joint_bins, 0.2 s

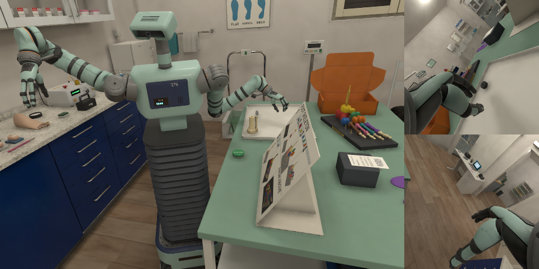R joints 48 129 -20 111 141 -77 42, 390 -402 396, 0 0 -100, 100 0 0, 81, tips 13 -10 103, 18 89 104, 3 90 105. L joints -31 -1 96 129 97 -90 -5, -11 592 97, 15 28 -95, -71 -64 -30, 25, tips 13 -21 105, 17 -58 106, 3 -59 106. Torso joints 248. Base. Camera 1216 57 600, -90 7 -44, 11 99 -8

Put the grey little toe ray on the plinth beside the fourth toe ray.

128 128 129 128 128 127 128 255 128 128 128 128 128 128 128 128 128 136 126 131 123 130 123 119 79 128 128 128 128 128 128 128 128 128 127 128 128 128
